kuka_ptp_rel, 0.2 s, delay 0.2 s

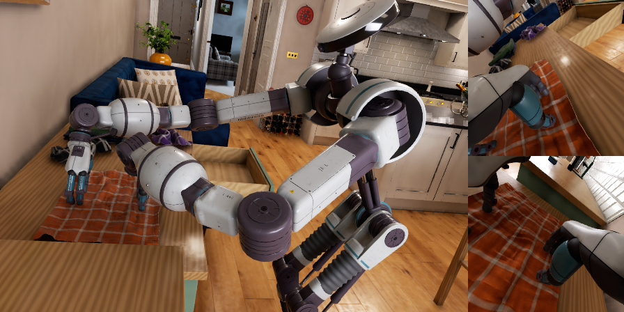R joints 95 14 -59 45 90 -74 -66, 913 -17 847, 1 -2 -100, 4 100 -2, 55, tips 22 20 153, 30 96 155, 6 96 155. L joints 88 33 -69 91 91 -66 -43, 714 -1 847, -1 -1 -100, 2 100 -1, 55, tips 21 -20 153, 30 -96 155, 6 -96 155. Torso joints 442. Base. Camera 676 1051 1436, -21 -91 -35, -97 17 15

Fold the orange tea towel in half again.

R: PTP_REL {A1 -0.18, A2 -0.17, A3 0.04, A4 -0.36, A5 -0.08, A6 0.17, A7 -0.32}
R: GRIP(55.6)
L: PTP_REL {A1 -0.27, A2 -0.06, A3 -0.03, A4 -0.22, A5 -0.12, A6 0.17, A7 -0.27}
L: GRIP(55.7)
